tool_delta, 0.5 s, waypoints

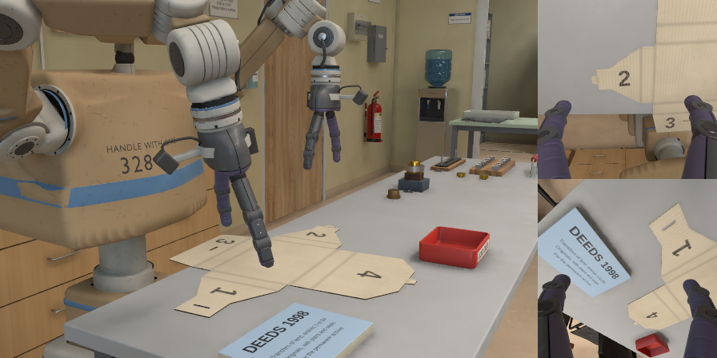R -33 209 722, 18 97 16, -38 -8 92, 126, tips 0 -74 146, 0 74 147. L 108 176 1151, -2 100 -4, -47 -5 -88, 126, tips 0 75 146, 0 -74 147. Base. Camera 338, 0 19 98, 100 0 0

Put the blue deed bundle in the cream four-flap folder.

R466423545488486435500 L487435531496500499500 B500500500
